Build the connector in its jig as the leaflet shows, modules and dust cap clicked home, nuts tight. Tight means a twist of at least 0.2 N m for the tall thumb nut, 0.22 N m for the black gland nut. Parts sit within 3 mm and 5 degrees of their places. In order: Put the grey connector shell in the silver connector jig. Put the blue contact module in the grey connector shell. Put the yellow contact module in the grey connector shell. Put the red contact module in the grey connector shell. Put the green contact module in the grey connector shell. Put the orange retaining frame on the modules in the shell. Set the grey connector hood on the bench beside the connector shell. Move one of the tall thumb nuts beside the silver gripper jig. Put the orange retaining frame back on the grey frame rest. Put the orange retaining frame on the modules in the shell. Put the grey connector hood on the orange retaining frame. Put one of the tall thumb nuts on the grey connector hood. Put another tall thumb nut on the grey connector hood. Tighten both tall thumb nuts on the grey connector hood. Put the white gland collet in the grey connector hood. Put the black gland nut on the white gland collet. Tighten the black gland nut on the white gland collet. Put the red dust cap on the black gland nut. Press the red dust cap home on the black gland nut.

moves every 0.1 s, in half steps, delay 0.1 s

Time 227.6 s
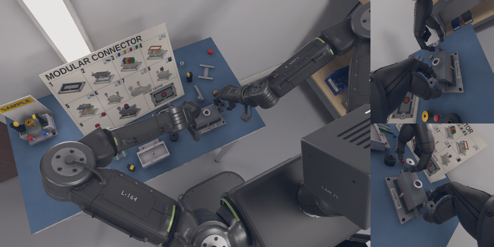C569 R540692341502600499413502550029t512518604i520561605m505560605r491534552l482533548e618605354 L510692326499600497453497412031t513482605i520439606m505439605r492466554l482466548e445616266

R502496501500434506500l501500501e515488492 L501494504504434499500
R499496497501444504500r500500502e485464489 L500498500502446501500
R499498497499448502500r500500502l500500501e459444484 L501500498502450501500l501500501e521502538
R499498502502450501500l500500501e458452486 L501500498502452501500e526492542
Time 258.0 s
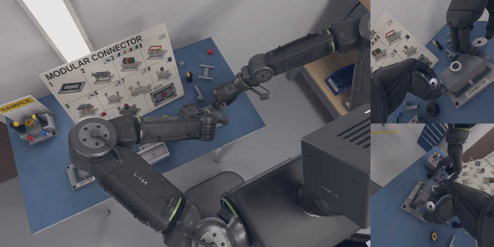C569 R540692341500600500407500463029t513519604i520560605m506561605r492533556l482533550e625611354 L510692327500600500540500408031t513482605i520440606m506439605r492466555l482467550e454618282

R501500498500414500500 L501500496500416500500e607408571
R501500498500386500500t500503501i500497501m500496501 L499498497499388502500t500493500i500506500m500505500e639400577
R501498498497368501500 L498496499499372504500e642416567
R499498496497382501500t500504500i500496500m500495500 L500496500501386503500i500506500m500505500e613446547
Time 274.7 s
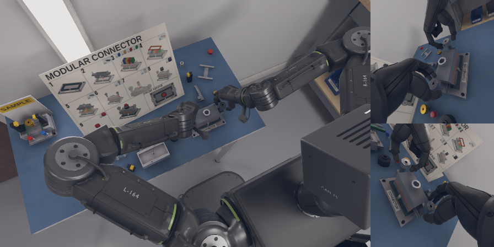C569 R540692341500600500422500563031t512518604i520561605m505561606r492534553l482533547e626629357 L510692327500600500468500405031t512483604i520440605m505439605r492465552l482467548e446613268

Rl500500501 Lr500500502
Rl500500501 Ll500500501
hold
R501492496 L503492499r500500501
R501478496 L503478499
R501460498 L506464500500494500500
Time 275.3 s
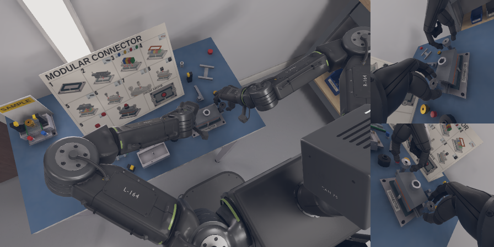C569 R540692341500600500422500563031t512518604i520561605m505561606r492534555l482533550e626629357 L510692327500600500468500405030t513482604i520439605m505439605r492466554l482467550e446613268

R501440498e506456496 L517458506500484500500
R496424507501496498500 L529464509500472500500
R486412525499494497500 L536474514499462502500
R471418551498492499500 L539484517500456500500e539494561
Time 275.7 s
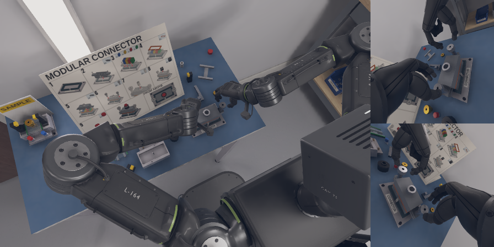C569 R540683341500600500422500562031t512518604i520561605m505561606r492534555l482533550e627623356 L513686328500600500475500403030t513482604i520439605m505439605r492466555l482467550e448610270

R456442578500492500500 L541490517502454501500
R445468598500492500500t500505500i500496500m501494500 L541496517502454501500
R438486606502492501500e461496508 L539498517502454501500
R440494607501492503500i500496500e455502509 L539498517500454500500e562496567
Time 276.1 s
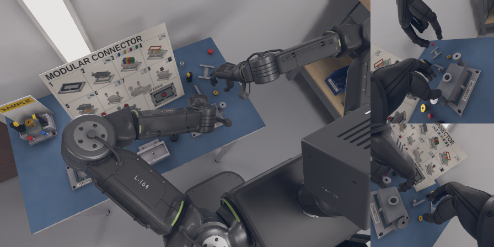C569 R534673353501600499419501558029t512519604i520560605m505560606r492534555l482533550e626617355 L519684331500600500502500400030t513482604i520439605m505439605r492466555l482467550e455609281

R442498599501494503500t501505499m500497499e453504510 L539498515500454500500e572482563
R450500589501494503500t500501500m500500499 L541498516500454500500e581472560
R456502576t500504499i500498500m499498499 L541498516500454500500e588464554
R465508562502496501500t500499500i500499500m500501500 L539498515502454501500e591466549
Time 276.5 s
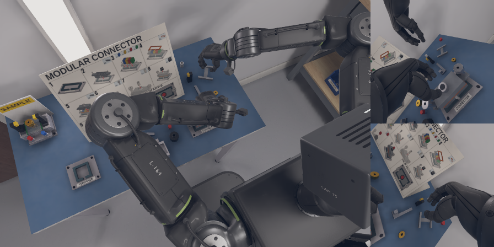C569 R523672370500600499416501555019t513524604i520556605m506555605r492534555l482533550e618617357 L526684335500600500529499404030t513482604i520439605m505439605r492466555l482467550e467607292

R474512546 L539500515502454501500e593468543
R482514528t500498501 L539500515502454501500e593472537
R491510514 L539500515500452500500e586486532
L539502515500456500500e577500529
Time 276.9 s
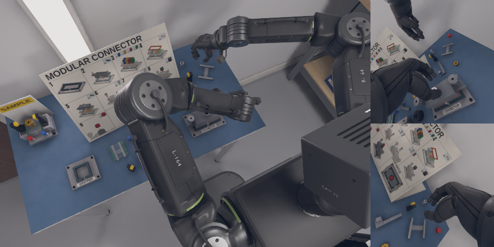C569 R518674380500600499415501553019t513524604i520555605m506555605r492534555l482533550e612618358 L532684338500600500554500416030t513482604i520439605m505439605r492466555l482467550e483601299

L541508516500460500500e573508528
R499500497502500501500 L536514514500470500500e564508523
L523518507e541514517
L510518503
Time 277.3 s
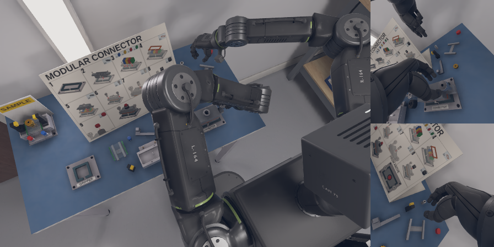C569 R518674381500600499415500553020t513523605i520555605m506556605r492534555l482533550e612619358 L539685341500600500573500431030t513482604i520439605m505439605r492466555l482467550e496601304

L501512498
hold
hold
hold
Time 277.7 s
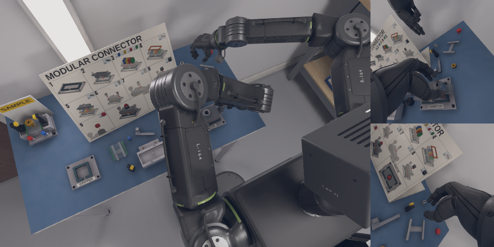C569 R518674381500600500415500553020t513523605i520555605m506556605r492534555l482533550e612619358 L540688341500600500575500433030t513482604i520439605m505439605r492466555l482467550e498603305

hold
L499506497
L499514497
L499518497
L499518497
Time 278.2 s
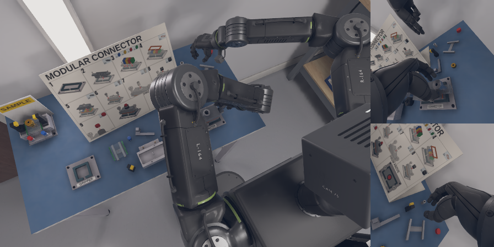C569 R518674381500600500415500553020t513523605i520555605m506556605r492534555l482533550e612619358 L540689341500600500575500433030t513482604i520439605m505439605r492466555l482467550e498604306

L499514497
L499510497
L499506497
hold
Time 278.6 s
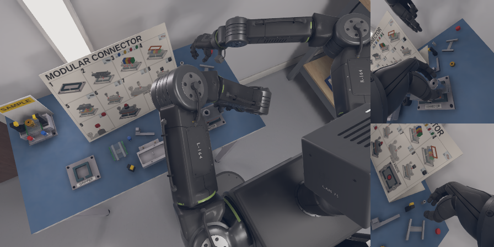C569 R518674381500600500415500553020t513523605i520555605m506556605r492534555l482533550e612619358 L540692341500600500575500433030t513482604i520439605m505439605r492466555l482467550e498605306

hold
Lt500497500i500502500m500503500
Lt500495500i500504500m500505500
Li500504500m500505500
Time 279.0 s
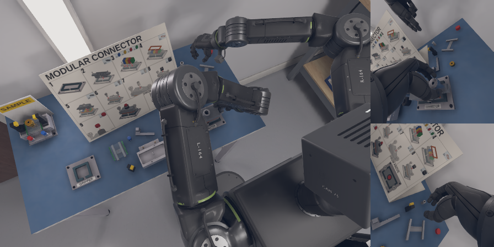C569 R518674381500600500415500553020t513523605i520555605m506556605r492534555l482533550e612619358 L540692341500600500575500433028t513481604i520440605m505441605r492466555l482467550e499606307

Lt500496500i500504500m500505500
Lt500501500i500504500m500504500
Lt500501500i500504500m500501500
Lt500495499i499501500m500502499
Lt501487497i499503499m500506498r500500498l500500498
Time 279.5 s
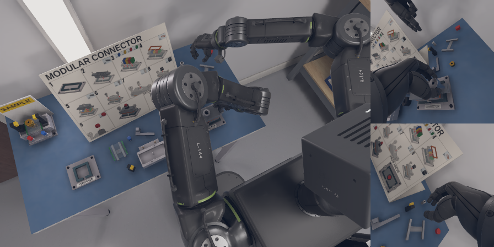C569 R518674381500600500415500553020t513523605i520555605m506556605r492534555l482533550e612619358 L540692342500600500575500433021t513479605i520446605m505445606r492466555l482467550e499606307

Lt502480494i499507497m500509496
Lt501487496i499505498m500507497r500500498l501500498
L499498497500502500500t500487497i499506499m500508497r500500498l501499498
L499498497500516500500i499506499r500500498e482510498
L499500497500530500500r500500498l500500498e467518498
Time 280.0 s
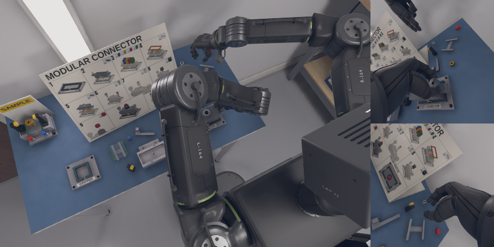C569 R518674381500600500415500553020t513523605i520555605m506556605r492534555l482533550e612619358 L540692341500600500574500433018t513476604i520446605m505446605r492466552l483467547e499606307

L499500496500542500500e453522495
L499500497500546500500t499487496r499500498l500500498e447526493
L501500498503548499500t498485495i499507498r499500498
L501500498503548499500t497483494i499508497m500508497r500500498l500499498
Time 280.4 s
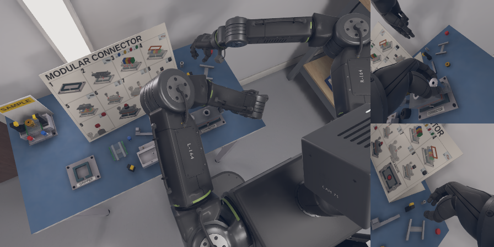C569 R518674381500600500415500553020t513523605i520555605m506556605r492534555l482533550e612619358 L540692341500600499556500417018t516477605i520446605m505447605r492466550l482467545e492609306

L501500498500548500500t496481494i499509497m500508497r500499498
L503500499500546500500
L503500499500548500500t495481494i499510497l500499499
L503500499500548500500r500499499
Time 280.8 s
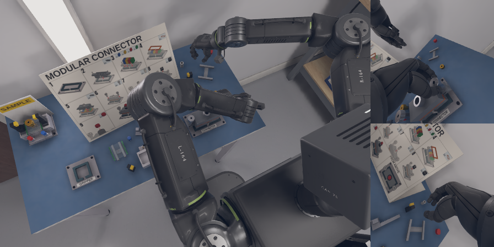C569 R518674380500600500415500553020t513523605i520555605m506556605r492534555l482533550e612619358 L540692341500600500532500405017t516476604i520445605m505448605r492465548l482466544e485609304

L503498499500548500500e451518482
L503498499500546500500e449528481
L503498499501532498500t492482494
hold
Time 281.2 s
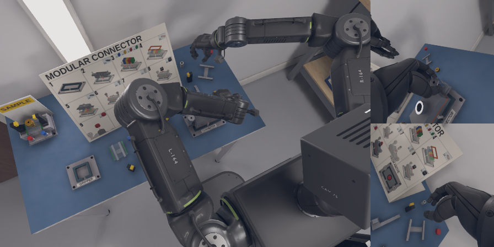C569 R518674380500600500415500553020t513523605i520555605m506556605r492534555l482533550e612619358 L540693341500600500506500400016t518475604i520445605m504449605r492464547l482465543e478611301

Lt489482493m501504498
L506498500500504500500
hold
hold
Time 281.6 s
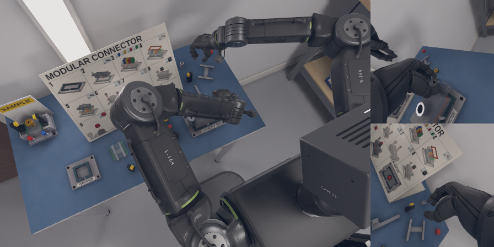C569 R518674380500600500415500553020t513523605i520555605m506556605r492534555l482533550e612619358 L539693341500600500501500400016t518475604i520445605m504450605r492464547l482465543e476612300

hold
L504496499500490500500t494491497i500506498m500502499
L504496499500474500500t501500500i500501500m500500501
L504496499500440500500t500501500i500499500m500499500e547496524
L504498499500410500500t500501500i499498500m500498500e582480533
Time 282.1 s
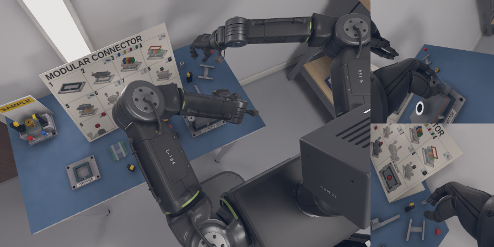C569 R518674380500600500415500553020t513523605i520555605m506556605r492534555l482533550e612619358 L539692341500600500510500401018t518477605i520445605m504449605r492464547l482465543e477613300

L504498499500388500500t500501500i500497500m500497500e601480537
L504498499502384501500t500502500i500497500m500497500e617466530
L503496499502414501500t498504500i500496500m501492500r500500502l500500502e589472518
Lt497503500m501492500r500501503l500501503
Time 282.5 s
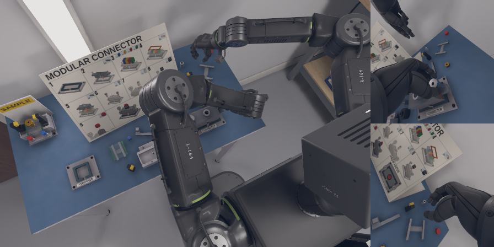C569 R518674381500600500415500553020t513523605i520555605m506556605r492534555l482533550e612619358 L540692342501600500565499424024t518480605i520441605m504445605r492464547l482465543e491609306

Lt496502500m501494500r500502504l501503504
Lt496495500i500503500m501503500r500502507l501502506
Lt498493500i500505500
Li500505500m500505500
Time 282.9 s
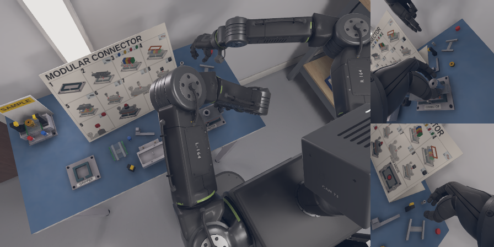C569 R518674381500600500415500553020t513523605i520555605m506556605r492534555l482533550e612619358 L540692342500600500574500433027t513480605i520441605m505441605r492467553l482468549e498607307

Lt500499500i500505500m500505500
Lt500498499i500503500m500503500
Lt500493498i500502499m500502499r500499499l500500499
Lt501486496i499504498m500504498r500500498l500500498
Lt501481494i499506498m500506497r500500497
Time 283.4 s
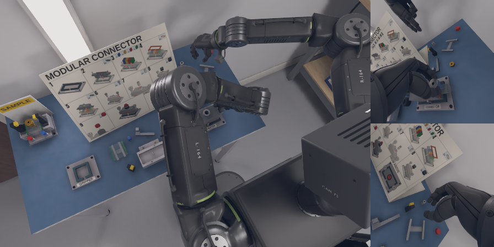C569 R518674381500600500415500553020t513523605i520555605m506556605r492534555l482533550e612619358 L540692342500600500574500433019t513477605i520446605m505445605r492466555l482467550e498607307

L499500497500502500500t501486496i499504499m500505498l501500498
L499500497500514500500i499505499r500500498l501500498
L499500497500530500500r500500498e470512496
L499500497500542500500r500500498l500500498e456518494
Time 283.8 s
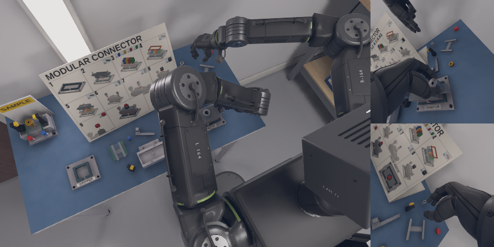C569 R518674381500600500415500553020t513523605i520555605m506556605r492534555l482533550e612619358 L540692342500600500571500430018t514476604i519446605m505445605r492467552l483467547e497607307

L499500497500546500500t499487496r500500498l500500498e450522492
L499500497500546500500t498485496i500506498m500506498r500500498
L499500497500546500500t497483495i500507498r500500498l500499498
L499500497500548500500t496481493i499508497m500507497r500499498
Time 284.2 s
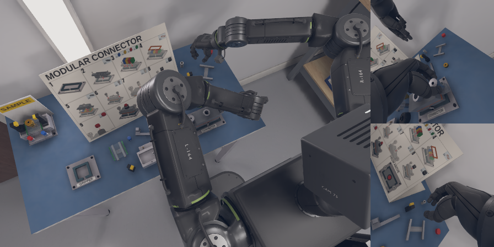C569 R518674381500600500415500553020t513523605i520555605m506556605r492534555l482533550e612619358 L540692341500600500551500414017t517476604i520446605m505446605r492467550l482467545e490609305

L499500497500548500500
L498500499500548500500t493482494l500499499
L498500499500548500500t491483494i499508498r499499499e455508483
L496500499500548500500e449520481
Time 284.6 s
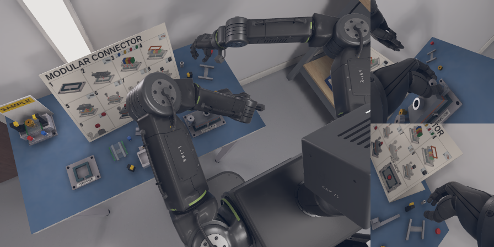C569 R518674381500600500415500553020t513523605i520555605m506556605r492534555l482533550e612619358 L541692342500600500525500403014t518474604i519448604m505445604r492466548l482466544e485609303

L494500498501546498500t491484494i500504499m500509497l500499499e444530479
L492500498503532499500
hold
Lt490485494r500499499
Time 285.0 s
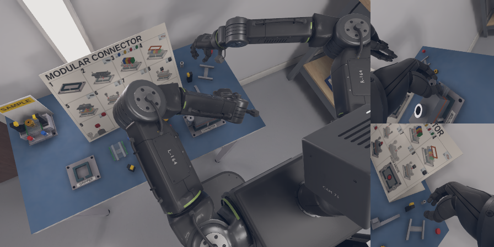C569 R518674381500600500415500553020t513523605i520555605m506556605r492534555l482533550e612619358 L541692342500600500502500400014t518473604i520448604m505445605r491465548l482465543e477612300

hold
hold
hold
L494500498498488499500t494492497i500503499m500505498
R499498497 L495498496498472499500t501500500i500501500m500501500
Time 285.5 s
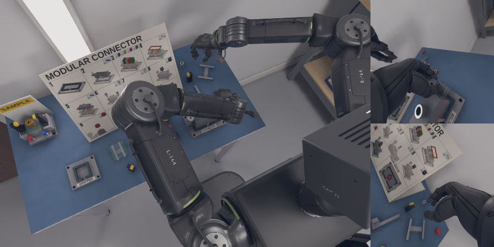C569 R518674381500600500415500553020t513523605i520555605m506556605r492534555l482533550e612619358 L541692342500600501500501400014t517473604i520448604m505445605r491464547l482465543e476612300

L495498496498440499500t500501500i500499500m500499500e543498523
L495500496500408500500t500501500i500498500m500498500e582480533
L499498497501386503500t499501500i500498500m500497500e603476538
L501498498501384503500t499500500i500497500m500497500e618464530
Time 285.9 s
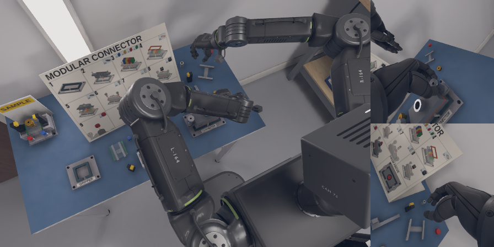C569 R518674381500600500415500553020t513523605i520555605m506556605r492534555l482533550e612619358 L540692341501600499529499404020t519477604i520446605m505444605r491464547l482465543e482612303

L501498496501416503500t499501499i499496500m500497500
Li500498500e553478507
Lt499502500i500499500m500499500r500500501l500500501
L499498497500496500500t495499500i500501500m500503500r500502509l501502507
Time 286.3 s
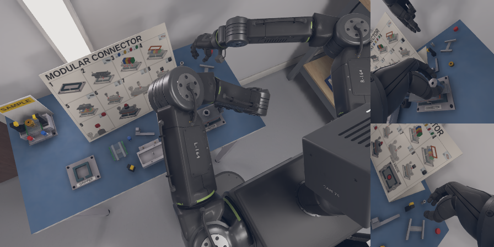C569 R518674381500600500415500553020t513523605i520555605m506556605r492534555l482533550e612619358 L540692342500600500574500432025t518478604i520442605m505440605r491464547l482465543e497607307

L499498497t495497501i500503501m500505500
hold
Lt499502500i500504500m500505500
Lt499498500i500501500m500501500
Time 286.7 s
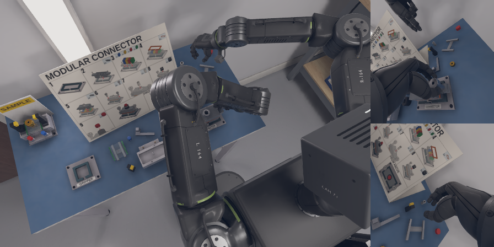C569 R518674381500600500415500553020t513523605i520555605m506556605r492534555l482533550e612619358 L540692341500600500575500434021t513478605i520444606m505444605r491466555l482467549e498606307

Lt500492498i499503499m500503499r500500499l500500499
Lt501486496i499505498m500505497r500500497l500500498
Lt501486496i499506498m500506497
L499500497500502500500t500486496i499507498m500507497l501500498
L499500497500516500500r500500498l501500498e484508499
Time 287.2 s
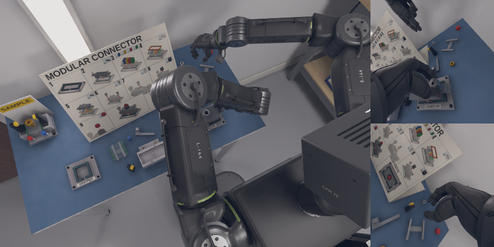C569 R518674381500600500415500553020t513523605i520555605m506556605r492534555l482533550e612619358 L540692341500600500575500434018t513476604i520446605m506445605r491466553l482467548e498606307

L499500497500530500500t500486496r500500498e465516497
L499500497500542500500m499507498r500500498l500500498e451522495
L499500497500546500500t500484495i499508498m499508498r500500498l500500498
L499500497500548500500t498482494i499509497r500500498
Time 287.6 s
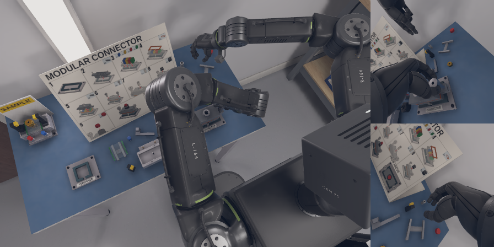C569 R518674381500600500415500553020t513523605i520555605m506556605r492534555l482533550e612619358 L540692341500600500565500424017t515476604i520446605m505446604r492467551l483467546e494608306

L499500497500548500500m500507497r500499498l500499498
L501500498500548500500r500499498
L501500498501548498500t494481493
L501500498501548498500t492482493r500499499l500499499
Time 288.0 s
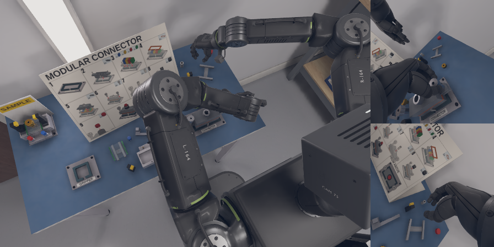C569 R518674381500600500415500553020t513523605i520555605m506556605r492534555l482533550e612619358 L540692341500600500541500409016t519475604i520446605m504447604r492466549l482466544e488608304

L499500497500548500500e455512483
L499500497500548500500t490483494i499507498m501509497r500499499e445528482
L495500496500544500500e441536481
L492500498503532499500t490485495r500499499
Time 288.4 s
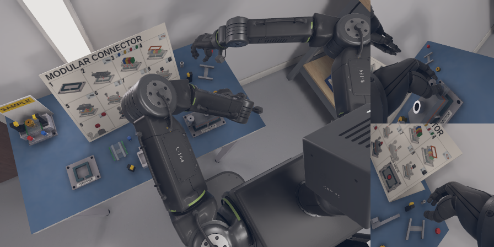C569 R518674381500600500415500553020t513523605i520555605m506556605r492534555l482533550e612619358 L541692341500600500514500401013t518473603i520449604m504445605r492465548l482465543e481609302

hold
Lt489484494
hold
hold
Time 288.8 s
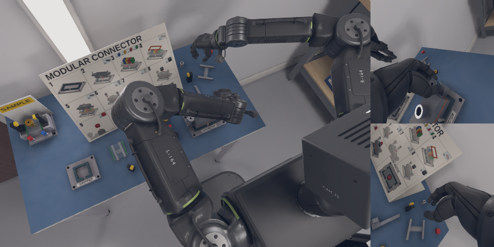C569 R518674381500600500415500553020t513523605i520555605m506556605r492534555l482533550e612619358 L541692341500600501500501400014t518474604i520448605m505446605r492464547l482465543e476613300

L494500498
Lt494492497i500503499m500505498
Lt501500500i500501500m500501500
Lt500501500i500499500m500499500
Lt499501500i500498500m500498500
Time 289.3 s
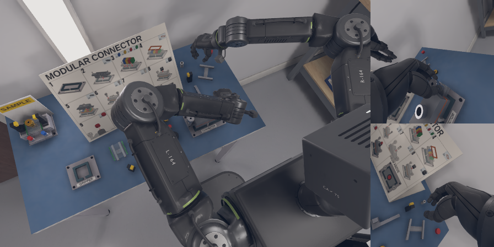C569 R518674381500600500415500553020t513523605i520555605m506556605r492534555l482533550e612619358 L540692341500600501500501400016t519476604i520448605m505446605r492464547l482465543e476613300

Lt498501500i500498500m500497500
Lt498502500i500497500m500497500
Lt497505500i500495500m500496500r500500502l500501503
Lt495505500i500495500r500501503
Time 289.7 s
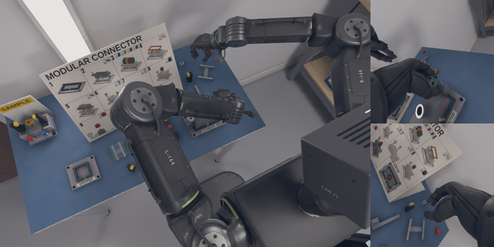C569 R518674381500600500415500553020t513523605i520555605m506556605r492534555l482533550e612619358 L540693341500600501500501400022t518478604i520445605m505442605r492464547l482465543e475613300

Lr500502506l500502505
Lt497501500i500498500
Lr500500503l500500503
Lm501499500r500500502l500500501
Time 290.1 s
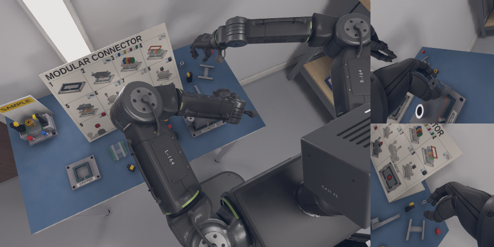C569 R518674381500600500415500553020t513523605i520555605m506556605r492534555l482533550e612619358 L540693341500600501500501400030t513482604i520440605m505440605r492466553l482467548e475613300

Ll501500501
Lr500500502
Ll500500501
Lr500500501l500500501
L501490498
L501474498
L492454498500502500500t500506500i500494500m500495500
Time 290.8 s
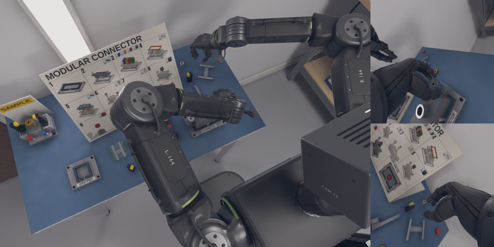C569 R518674381500600500415500553020t513523605i520555605m506556605r492534555l482533550e612619358 L540692342500600501500501400030t513482604i520440605m506439605r492466555l482467550e476612300

L477440499500506500500
L449440500500514500500t500505500
L415456504500526500500e425466427
L387474505500534500500
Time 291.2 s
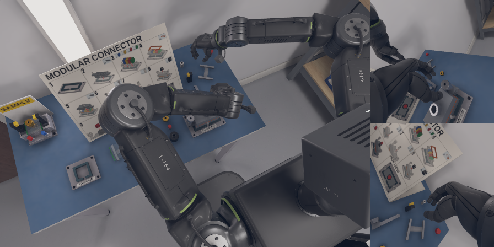C569 R518674381500600500415500553020t513523605i520555605m506556605r492534555l482533550e612619358 L535683342500600500495500400041t513487604i520434605m506434605r492466555l482467550e471607295

L369488508500538500500
L363494508500540500500
L362496510500540500500e429512407
R500494487t500495500i500506500m500505500 L369496510500540500500e437528416
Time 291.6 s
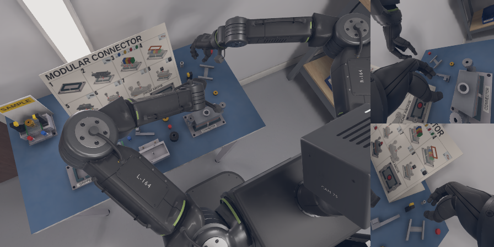C569 R518674381500600500415500553020t513523605i520555605m506556605r492534555l482533550e612619358 L513681343500600500473500404041t513488604i520434605m506434605r492466555l482467550e456604279

R497488470 L375498510500538500500e442550426
R493486443500498500500 L388500508502534501500e452558440
R489488412500496500500 L404502504502528501500
R486494388500494500500 L423506502502520501500
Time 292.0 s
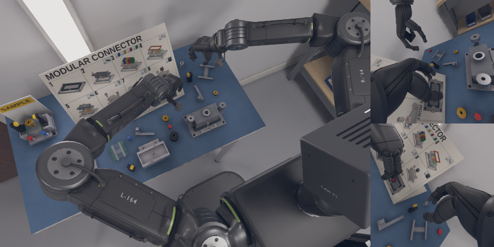C569 R517673375500600500415500553029t512519605i520561605m506560605r492534555l482533550e612618358 L492681345501600500453500412041t513488604i520434605m506434605r492466555l482467550e446611265

R485496373500494500500 L442510502499512502500
R485498367498494499500 L464512501499506502500
R485498365498494499500e457486496
R485502367498494499500e447486495 L494504498
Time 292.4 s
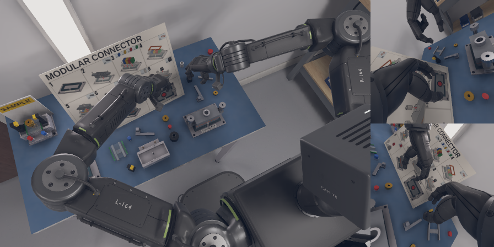C569 R514672354500600500413500550030t512518605i520561605m506561605r492534555l482533550e609616357 L483682346500600500447500415041t513488604i520434605m506434605r492466555l482467550e443617261

R486510369500492500500e441494495
R487526384500492500500e437504494
R491550411
R495564444498496499500
